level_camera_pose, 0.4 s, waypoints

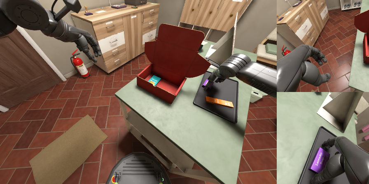R 440 421 403, 0 100 0, 66 0 75, 94, tips 15 -8 124, 24 101 125, 7 102 125, -10 40 66, -21 39 60. L -191 224 381, 26 96 1, 0 1 -100, 31, tips 15 -23 125, 24 -70 125, 6 -70 126, -10 -41 66, -21 -39 59. Base. Head 0 41. Camera 443, 0 78 62, 100 0 0
R610605351500600500566500575094t500500500i500500500m500500500r500500500l500500500 L452556345526596501500501400031t500500500i500500500m500500500r500500500l500500500 B500500500 E500500

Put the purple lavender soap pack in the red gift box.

R610606351500600500566500575082t500509500i500491500m500492500 L452556345526596501500501400032 E499500
